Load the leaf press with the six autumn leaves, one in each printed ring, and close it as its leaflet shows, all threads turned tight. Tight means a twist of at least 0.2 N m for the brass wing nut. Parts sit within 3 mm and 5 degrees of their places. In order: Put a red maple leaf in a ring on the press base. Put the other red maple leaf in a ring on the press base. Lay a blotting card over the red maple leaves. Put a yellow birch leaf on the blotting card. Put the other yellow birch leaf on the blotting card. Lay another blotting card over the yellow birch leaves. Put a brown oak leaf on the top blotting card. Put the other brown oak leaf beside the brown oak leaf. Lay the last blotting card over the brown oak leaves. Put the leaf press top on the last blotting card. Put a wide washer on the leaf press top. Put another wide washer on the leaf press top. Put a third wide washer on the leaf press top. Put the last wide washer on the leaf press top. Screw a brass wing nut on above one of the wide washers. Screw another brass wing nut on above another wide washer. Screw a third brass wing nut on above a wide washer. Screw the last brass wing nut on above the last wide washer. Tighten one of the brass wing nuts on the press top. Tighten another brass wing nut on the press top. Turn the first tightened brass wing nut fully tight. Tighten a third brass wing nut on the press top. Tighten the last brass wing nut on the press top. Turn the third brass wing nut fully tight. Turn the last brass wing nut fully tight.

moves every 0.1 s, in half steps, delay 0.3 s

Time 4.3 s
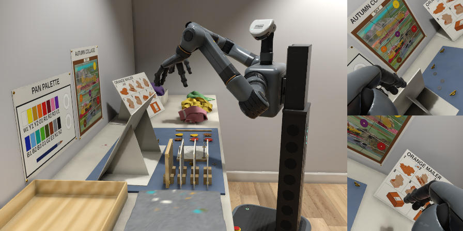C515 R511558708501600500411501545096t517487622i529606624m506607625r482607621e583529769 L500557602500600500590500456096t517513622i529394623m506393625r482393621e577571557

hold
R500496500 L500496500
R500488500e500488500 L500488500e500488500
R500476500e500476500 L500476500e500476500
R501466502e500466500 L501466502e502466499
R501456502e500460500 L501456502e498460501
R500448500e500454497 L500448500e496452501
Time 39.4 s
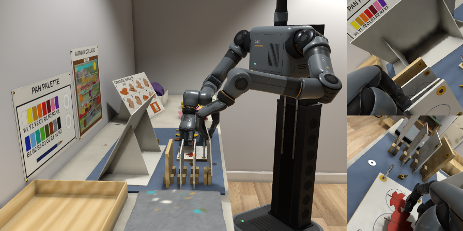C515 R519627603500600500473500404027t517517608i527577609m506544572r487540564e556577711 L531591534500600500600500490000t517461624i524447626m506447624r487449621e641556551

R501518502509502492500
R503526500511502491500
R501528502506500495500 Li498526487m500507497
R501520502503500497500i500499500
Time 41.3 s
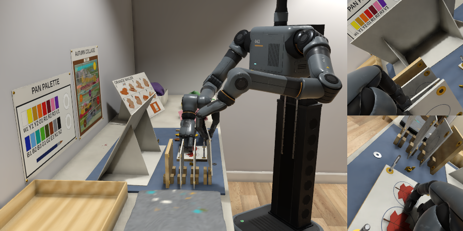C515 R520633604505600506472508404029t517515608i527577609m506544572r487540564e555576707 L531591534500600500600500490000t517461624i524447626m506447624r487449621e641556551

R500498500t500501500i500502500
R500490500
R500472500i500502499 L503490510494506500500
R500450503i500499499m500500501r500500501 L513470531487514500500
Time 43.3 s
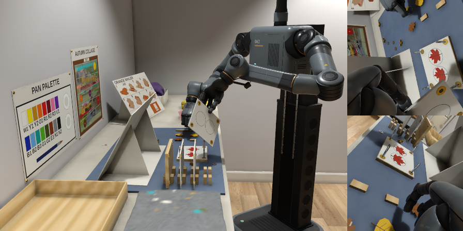C515 R523627661500600500459500409028t517516608i527577609m506544574r487540566e577568761 L537583582460566436559466427000t517461624i524447626m506447624r487449621e643554549

L501522526463538503500
L501522526463536503500i498527486m500506497r500507497
L502524524466536503500
L501524523466536503500
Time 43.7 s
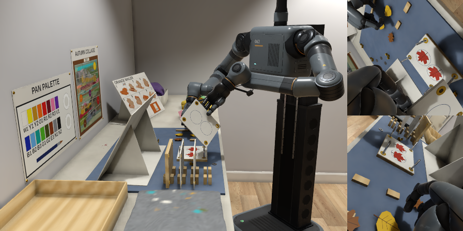C515 R523627662500600500459500409028t517516608i527577609m506544574r487540566e577567761 L537586587442549435542449425000t517461624i524447626m506447624r487449621e644553549

L501524520464536504500
L503524516463538503500
L502528509463538503500
L503530503464538504500
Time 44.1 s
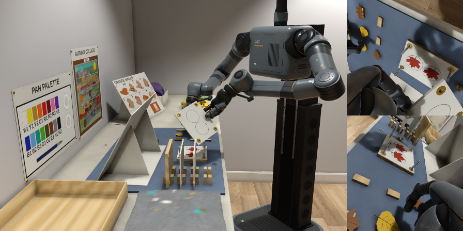C515 R523627662500600500459500409028t517516608i527577609m506544574r487540566e577567761 L536591593423528443522428434000t517461624i524447626m506447624r487449621e643553549

L502530499466536503500
L503530495464536504500
L502530496464536504500
L502532496463538503500
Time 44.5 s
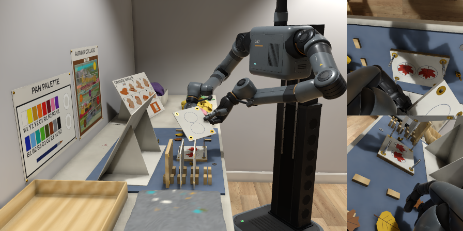C515 R523627662500600500459500409028t517516608i527577609m506544574r487540566e577567761 L536597595408513462508413452000t517461624i524447626m506447624r487449621e644551547

L500532494463536503500
L502534493463534503500
L502538496467526502500
L500546497474512501500
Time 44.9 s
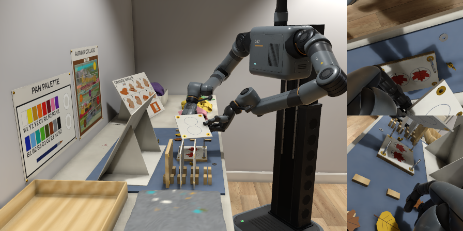C515 R523627662500600500459500409028t517516608i527577609m506544574r487540566e577567761 L536603595401503486500403477000t517461624i524447626m506447624r487449621e645548546

L500538500484504500500
L501520502
hold
hold
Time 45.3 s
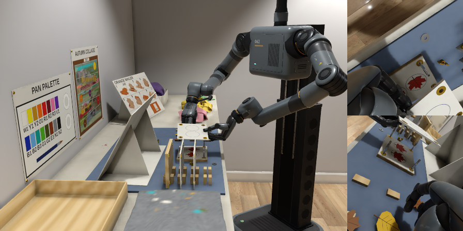C515 R523627662500600500459500409028t517516608i527577609m506544574r487540566e577567761 L536612595400500501500400499000t517461624i524447626m506447624r487449621e644551547

hold
hold
hold
L499498498
hold
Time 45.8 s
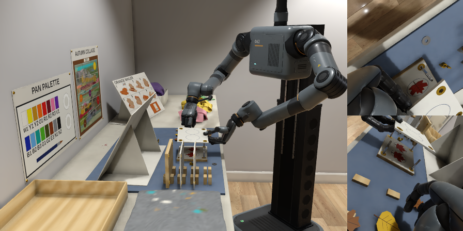C515 R523627662500600500459500409028t517516608i527577609m506544574r487540566e577567761 L536613595400500501500400500000t517461624i524447626m506447624r487449621e644551548

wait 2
L500474500510498499500
L500450500521494500500
L500450503528484499500
L500462506533472498500
L500468506534466497500
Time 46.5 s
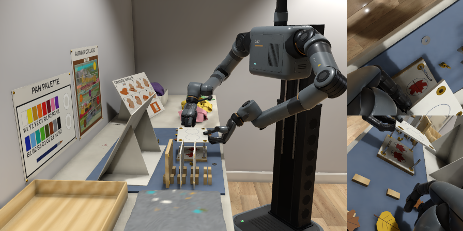C515 R523627662500600500459500409028t517516608i527577609m506544574r487540566e577567761 L536610595400501500499400495000t517461624i524447626m506447624r487449621e645548546

L500468506537464497500
L498470507537464497500
L500470506536464496500
L500470503534462497500
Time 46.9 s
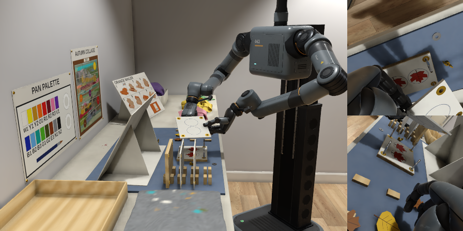C515 R523627662500600500459500409028t517516608i527577609m506544574r487540566e577567761 L536602595402504483501403474000t517461624i524447626m506447624r487449621e645548546

L498470501534462497500t506464481m500505498
L497472497537464497500
L498474488537464497500
L499474483534464497500
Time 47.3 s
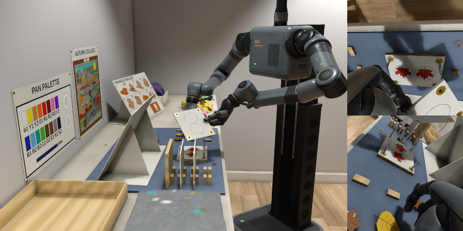C515 R523627662500600500459500409028t517516608i527577609m506544574r487540566e577567761 L536596595410514459509414450000t517461624i524447626m506447624r487449621e644551548

L499476480534464497500
L499476477534464497500
L499476477534464497500
L498476476537464497500
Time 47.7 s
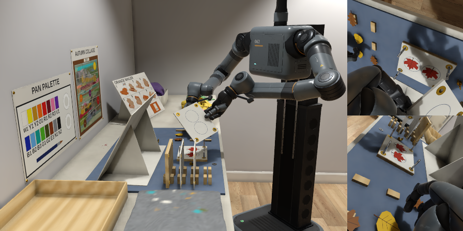C515 R523627662500600500459500409028t517516608i527577609m506544574r487540566e577567761 L536590592426532441525431432000t517461624i524447626m506447625r487449621e643553549

L499478474537464497500
L499476474534464497500e500494497
L499476474534464497500
L497476471534462497500
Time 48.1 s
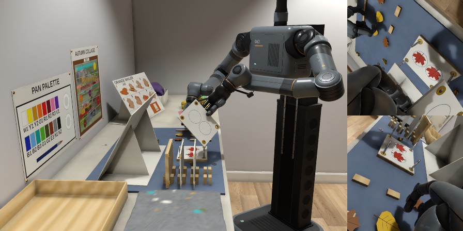C515 R523627662500600500459500409028t517516608i527577609m506544574r487540566e577567761 L537586586444551435543451425000t517461624i524447626m506447625r487449621e644554549

L498478470536464496500
L497480463536464496500
L499486453534464497500
L496492440534464497500
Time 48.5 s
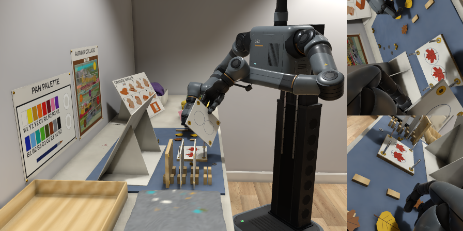C515 R523627662500600500459500409028t517516608i527577609m506544574r487540566e577567761 L537582581463569438563469429000t517461624i524447626m506447625r487449621e644553549

L494494429537464497500
L495498420537464497500
L495502415534464497500
L495502415533464498500
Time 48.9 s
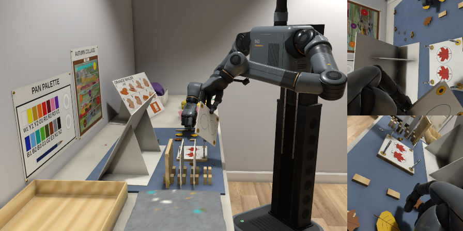C515 R523627662500600500459500409028t517516608i527577609m506544574r487540566e577567761 L537580572478583449578483439000t517461624i524447626m506447625r487449621e645553549

L494502419531466497500
L497502434526474496500
L497500453517482499500
L499500477510490499500
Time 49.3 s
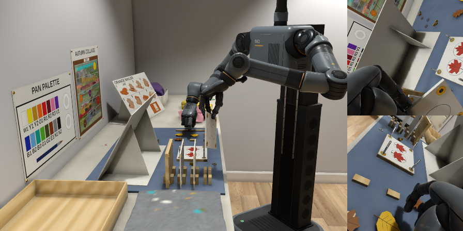C515 R523627662500600500459500409028t517516608i527577609m506544574r487540566e577567761 L536580553493596472593496462000t517461624i524447626m506447625r487449621e648552548

L500498494503496500500
hold
L500500500
R499498496t500497502i500502502
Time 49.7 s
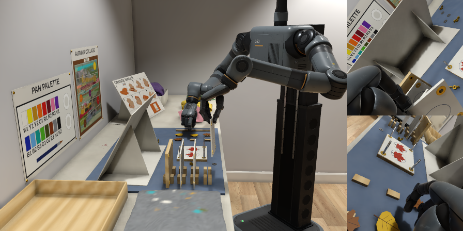C515 R523627662500600500459500409028t517516608i527577609m506544574r487540566e577567761 L536581544497599483596498473000t517461624i524447626m506447625r487449621e647552548

R496490477500498500500
R494480453500496500500i500502502
R490478427500494500500
R486480410500494500500t500499500
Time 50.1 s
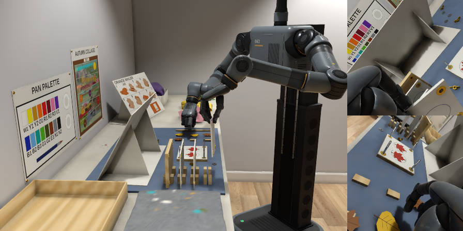C515 R523627661500600500459500409030t517515609i527578610m506544574r487540566e576568760 L536581544497598482596498473000t517461624i524447626m506447625r487449621e647552548

R485488402500494500500
R485494397500494500500
R485500397500492500500
R484502398500492500500
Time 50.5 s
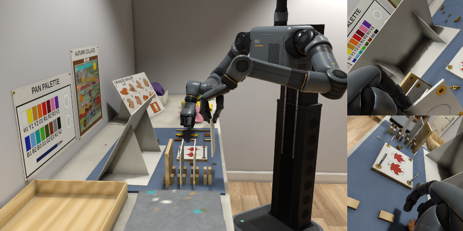C515 R520623645500600500463500407032t517513610i527580611m506544574r487540566e566573746 L536581544497598482596498473000t517461624i524447626m506447625r487449621e647552548

R485508402498494501500
R487514408498494501500
R490516427498494501500
R493514448498496501500
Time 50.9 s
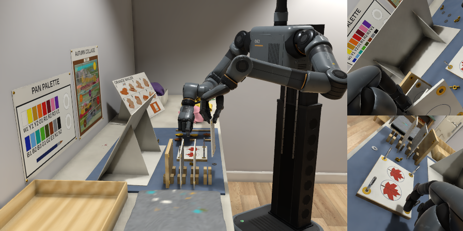C515 R517623623501600501468501405032t517513610i527580611m506544574r487540567e558576726 L536581544497598482596498473000t517461624i524447626m506447625r487449621e647552548

R495508475
R499502493
hold
hold
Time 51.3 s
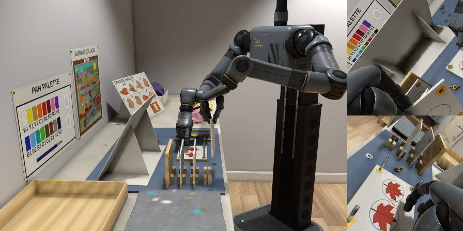C515 R516626609500600501472501404032t517513610i527580611m506544574r487540567e555576715 L536581544497598482596498473000t517461624i524447626m506447625r487449621e647552548

R514518488
R526534478
R523536481
R511530491
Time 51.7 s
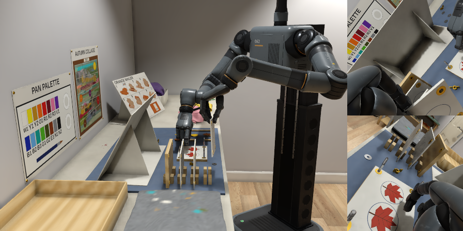C515 R516626608500600500472500404032t517513610i527580611m506544574r487540567e555576714 L536581544497598482596498473000t517461624i524447626m506447625r487449621e647552548

R506520498
hold
hold
Ri500501501
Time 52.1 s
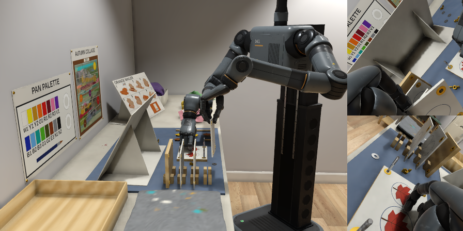C515 R520633604500600500472500404032t517513610i527579611m506544574r487540567e558578711 L536581544497598482596498473000t517461624i524447626m506447625r487449621e647552548

Rt501503498i500498498
Rt501505498i500496498
R501508502i500495499
Rt500505500i499495500
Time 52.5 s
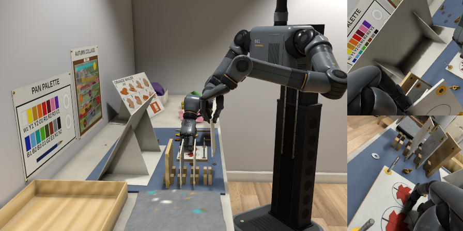C515 R520633604500600499472499404032t517513609i527579611m506544574r487540567e558578711 L536581545497598482596498473000t517461624i524447626m506447625r487449621e647552548

Rt500504500i500495500
Rt500501500i500499500
Rm500500499r500500499
Rr500500498
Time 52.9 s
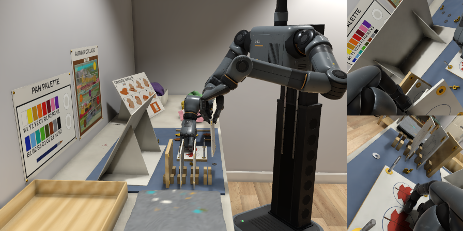C515 R520634604500600499472499404026t517517608i527576609m506544574r487540567e558578711 L536581544497598482596498473000t517461624i524447626m506447625r487449621e647552548

Rm500500498
hold
hold
hold
R500502503
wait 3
R500500503
hold
hold
R500498500
R500496500
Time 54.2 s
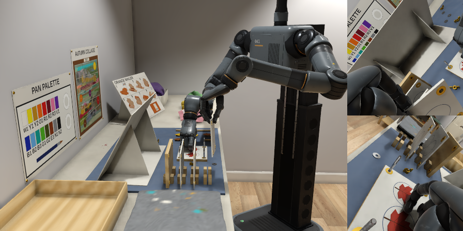C515 R520634604500600500472500404026t517517608i527576609m506544572r487540565e558578711 L536581544497598482596498473000t517461624i524447626m506447625r487449621e647552548

R500490500
R499480498
R497470497 Li498528485r500507496
R499466496500498500500
R500476497
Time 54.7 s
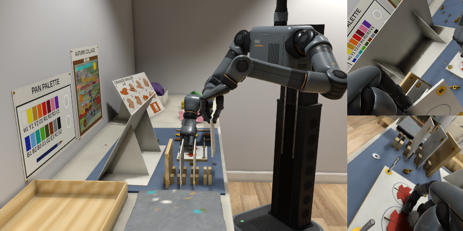C515 R520632604500600500472500404026t517517608i527576609m506544572r487540565e558578711 L536581544497598482596498473000t517461624i524447626m506447625r487449621e647552548

hold
hold
hold
R500516500
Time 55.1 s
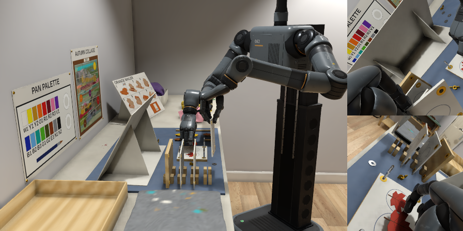C515 R520627604500600500473500404026t517517608i527576609m506544572r487540565e556577711 L536581544497598482596498473000t517461624i524447626m506447624r487449621e647552548

R500532500
R500536503
R500524500
R500512500
hold
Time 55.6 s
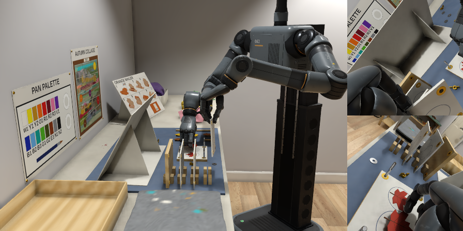C515 R520631604500600500473500404026t517517608i527576609m506544572r487540565e557578710 L536581544497598482596498473000t517461624i524447626m506447624r487449621e647552548

hold
hold
hold
Rt500499500i500499500
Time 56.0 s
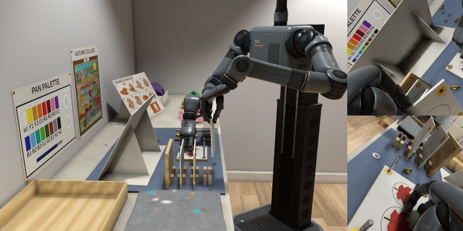C515 R519634604500600500473500404026t517517608i527576609m506544572r487540565e558578710 L536581544497598482596498473000t517461624i524447626m506447624r487449621e647552548

Ri500501500
Rt500498500i500502500
Rm500500501 Lt506465481r500506497
Rr500500501
Rm500500502r500500502
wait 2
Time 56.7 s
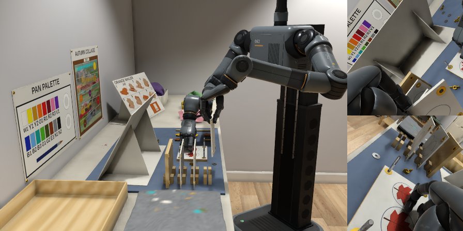C515 R519634604500600500473500404029t517515608i527577609m506544573r487540565e558578710 L536581544497598482596498473000t517461624i524447626m506447624r487449621e647552548

R500492500m500500501
R501480502 L501500504
R501460504 L502498524493508501500
R502446512 L505498546483518501500
R504452544500502500500 L505496567473526502500
R505468580500506500500 L505496580469532503500
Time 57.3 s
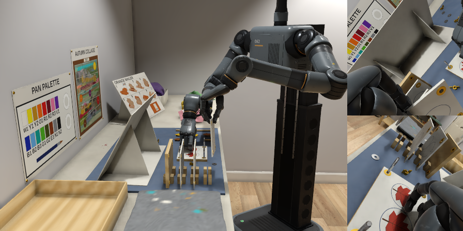C515 R520632604500600500473500404029t517515608i527577609m506544575r487540566e557578711 L536581545497598482596498473000t517461624i524447626m506447624r487449621e647552548

R506482600500506500500 L506494590464536504500
R507492604502506499500 L506496590464536504500
R509500603502506499500 L506500581466536503500
R506506600502508499500 L506504571466536503500
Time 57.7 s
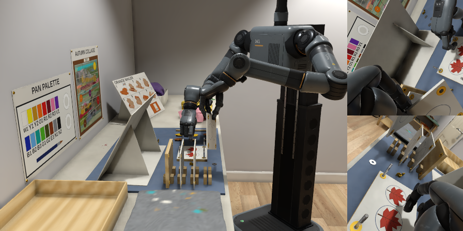C515 R520622612500600500471500404029t517515608i527577609m506544575r487540567e558577720 L536580557491594467590494457000t517461624i524447626m506447624r487449621e648552548

R506510600502508499500 L504508560463536503500
R506514600500506500500 L502514548463536503500
R507518597500506500500 L501518538466538503500
R506520590502506499500 L502522533466538503500
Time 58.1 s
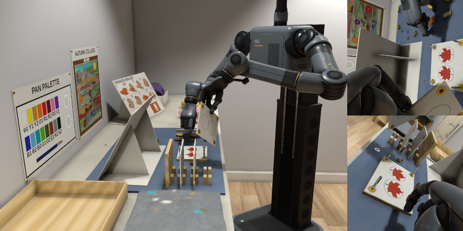C515 R521622637500600500465500406029t517515608i527577609m506544575r487540567e566574744 L537580576474580445574480436000t517461624i524447626m506447624r487449621e644553549

R504520570502504499500 L502522527466536503500
R505518549502504499500 L502522524464536504500
R502510524 L501524523464536504500
L500524524466536503500
